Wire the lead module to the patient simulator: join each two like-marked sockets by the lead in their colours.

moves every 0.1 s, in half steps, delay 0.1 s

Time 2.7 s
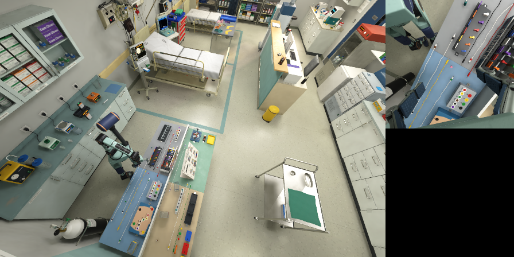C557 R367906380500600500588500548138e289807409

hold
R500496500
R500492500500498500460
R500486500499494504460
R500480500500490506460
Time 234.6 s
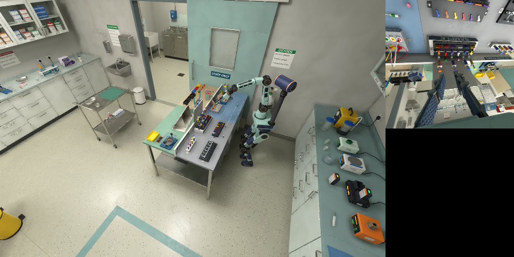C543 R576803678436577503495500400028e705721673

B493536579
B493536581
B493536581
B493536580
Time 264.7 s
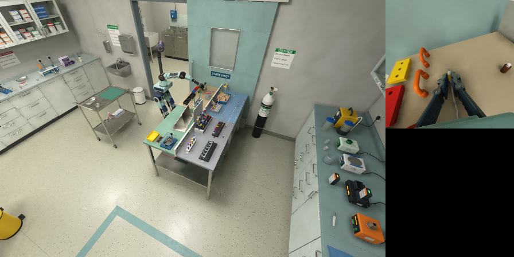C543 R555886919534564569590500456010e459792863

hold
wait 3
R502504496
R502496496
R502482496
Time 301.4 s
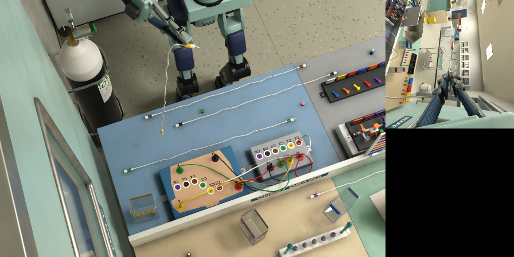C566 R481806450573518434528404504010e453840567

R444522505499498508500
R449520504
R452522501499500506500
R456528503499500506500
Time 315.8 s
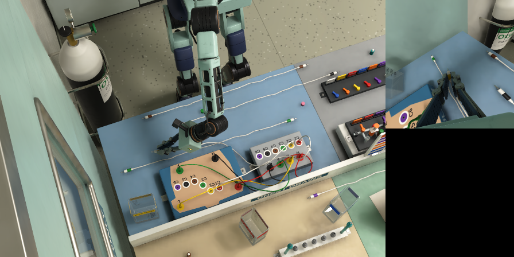C566 R459975437434575497505508600010e496873513

R524454472486518473500
R527454467484516471500
R526452466484516471500
R526452466484516471500
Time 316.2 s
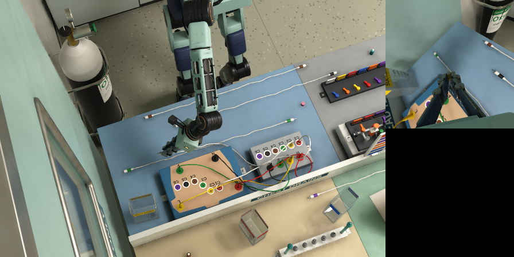C566 R465964431451587495520517597010e491869516

R526454466484516471500
R526454466484516471500
R527454467484516471500
R527454467484518471500
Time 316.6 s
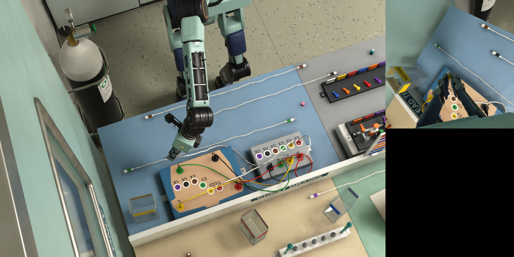C566 R470955424467594490534521592010e488868516

R526452466483518470500
R526454466484516471500
R526452466484516471500
R529454466484516471500
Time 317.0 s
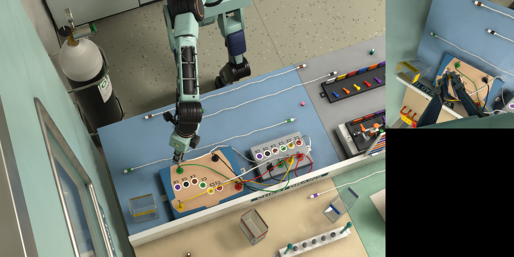C566 R477943416489598481552522582010e483869517

R528452464483516470500
R526452466483516470500
R526452466484516471500
R526452466484516471500
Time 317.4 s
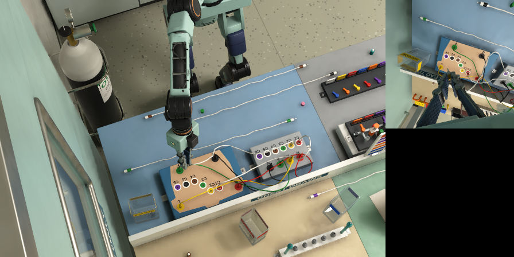C566 R482934409505596471565519574010e481869518

R526454466484516471500
R526456466484516471500
R527462467484516471500
R531478472484516474500e473486517
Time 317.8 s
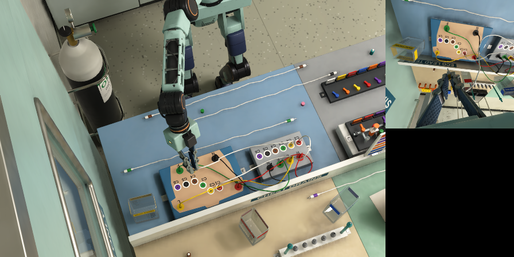C566 R489922401523588457578510562010e478869518

R533498478485514476500
R536522484489510480500
R537546488491508486500
R533568499495506491500
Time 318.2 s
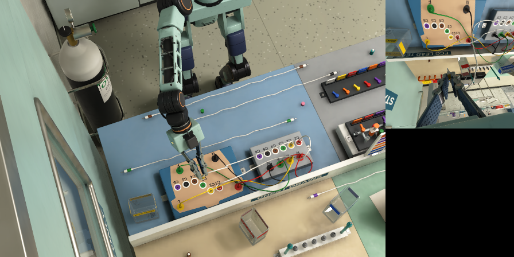C566 R496924396532579447585502553010e473867522

R525580511496502495500
R511586522
R501590530
R496588529
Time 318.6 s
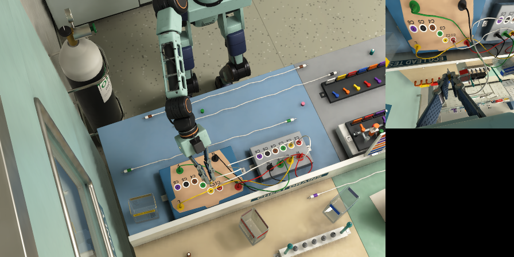C566 R501939398533576445586500551010e469867523

R495588525
R497584513
R500572503
R505558496
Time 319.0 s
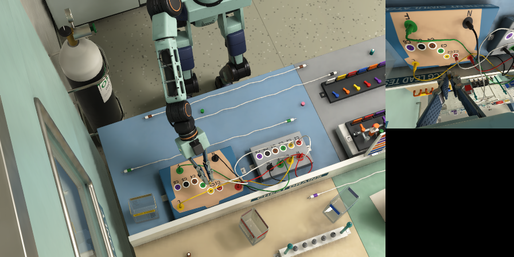C566 R500960403533576445586500551010e465873522

R505544493
R503526495
R500514497
hold
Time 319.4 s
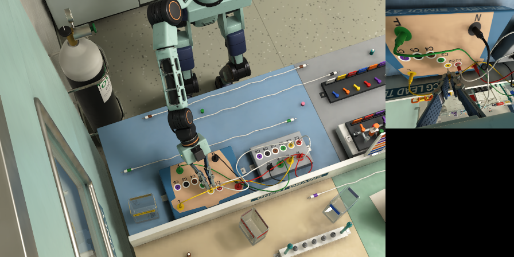C566 R501968402533577445586500551010e465877520

hold
hold
R501506502502500493500
R501510502505500488500
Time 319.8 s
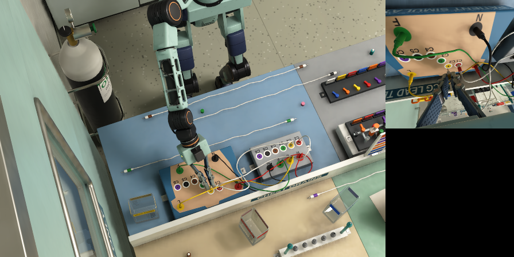C566 R501969402533577445586500551010e465877520

R500512500505500491500
R502510499
R503512500
R500510500
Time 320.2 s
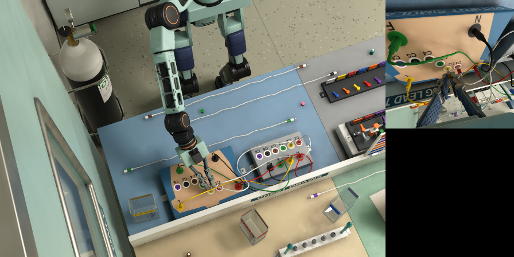C566 R501971402537576447586494551010e463882519

R500508500
hold
hold
R500516500
R500526500
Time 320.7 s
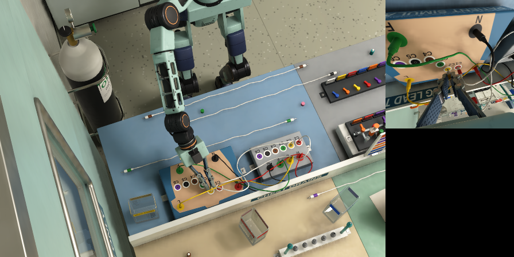C566 R501972402537576447586494551010e462882519

R500540500
R501552502
R503552503
R503542503
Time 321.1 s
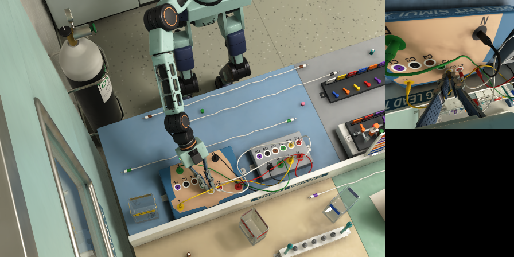C566 R501974402538574444586495551010e461885519

R503526503
R503510503
R503502503
R503496503
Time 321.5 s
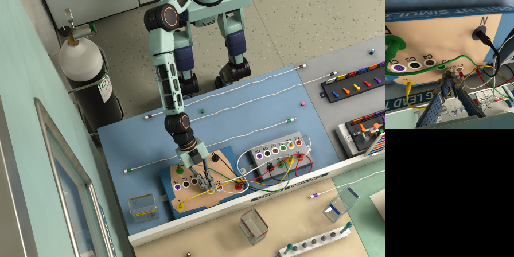C566 R501974402537575446586494551010e462884519

R503494503
hold
hold
R501496502500500500510
R501496502500500500509
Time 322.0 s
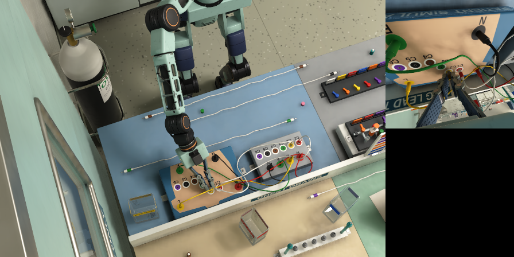C566 R501974402537576447586494551010e463883518

hold
hold
R500500500
hold
